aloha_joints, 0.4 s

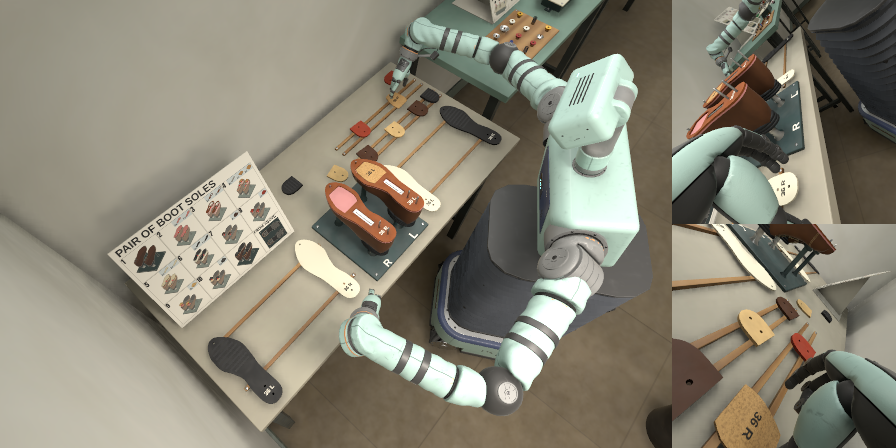R joints 46 71 -20 61 137 -96 -45, 550 -474 55, 0 0 -100, 45 89 1, 44, tips 13 1 101, 12 79 102, 6 37 62. L joints 49 78 -23 85 152 -109 -39, 499 375 135, 0 0 -100, 0 100 0, 63, tips 13 -1 105, 18 -77 105, 3 -77 105. Torso joints 159. Base. Camera 513 680 1158, 11 -46 -88, -98 -22 -1
[0.851, 1.369, -0.402, 1.476, 2.655, -1.896, -0.686, 0.78, 0.013, -0.001, 0.105, 0.018, -0.077, 0.105, 0.003, -0.077, 0.105, 0.795, 1.238, -0.357, 1.057, 2.389, -1.674, -0.789, 0.55, 0.013, 0.001, 0.101, 0.012, 0.079, 0.102, 0.006, 0.037, 0.062, 0.159, 0.000, 0.000, 0.000]

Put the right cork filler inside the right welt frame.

[0.851, 1.369, -0.402, 1.476, 2.655, -1.896, -0.686, 0.79, 0.013, -0.001, 0.104, 0.018, -0.077, 0.105, 0.003, -0.077, 0.105, 0.789, 1.233, -0.356, 1.062, 2.382, -1.665, -0.792, 0.55, 0.012, 0.001, 0.101, 0.013, 0.078, 0.102, 0.006, 0.037, 0.062, 0.159, 0.000, 0.000, 0.000]
